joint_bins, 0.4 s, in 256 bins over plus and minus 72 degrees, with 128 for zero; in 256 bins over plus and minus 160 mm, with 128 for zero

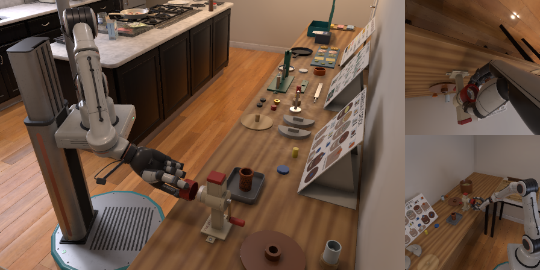R joints 68 26 111 -79 -59 -72, 496 -537 126, 88 -47 -1, 25 49 -83, 50, tips 22 28 177, 34 100 178, 9 100 178, -14 61 80, -31 59 73. Torso joints 539. Base. Camera 564 -1288 789, -2 85 -53, 100 3 0

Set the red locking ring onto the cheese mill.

128 131 124 125 127 124 67 128 128 128 128 128 128 128 128 128 128 128 128 128 128 128 128 128 128 128
